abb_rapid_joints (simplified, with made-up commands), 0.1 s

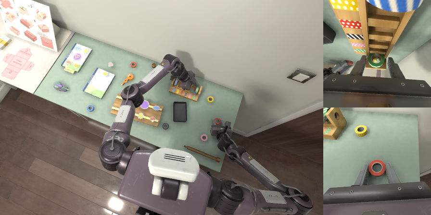R joints 44 75 -89 126 3 -41 -102, 467 -208 16, 72 17 -67, 23 -97 0, 40. L joints 71 13 -69 43 -70 15 22, 619 -16 53, -2 -67 -74, 100 -3 0, 53. Torso joints 693. Base. Camera 81 33 1151, 30 10 -95, 33 -94 1
T_ROB_R: MoveAbsJ [43.8,75.1,-88.6,126.1,2.9,-41.0,-101.7], v10, fine, tool0;
T_ROB_R: g_MoveTo 40.0;
T_ROB_L: MoveAbsJ [70.7,12.7,-69.5,42.5,-69.9,14.6,22.4], v10, fine, tool0;
T_ROB_L: g_MoveTo 53.0;
Set_torso [693.2];
Set_base [0.0,0.0,0.0];

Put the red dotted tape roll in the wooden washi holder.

T_ROB_R: g_MoveTo 36.6;
T_ROB_L: MoveAbsJ [71.8,13.8,-68.2,45.1,-71.4,13.9,24.2], v150, fine, tool0;
T_ROB_L: g_MoveTo 60.9;
Set_base [0.0,0.1,0.0];
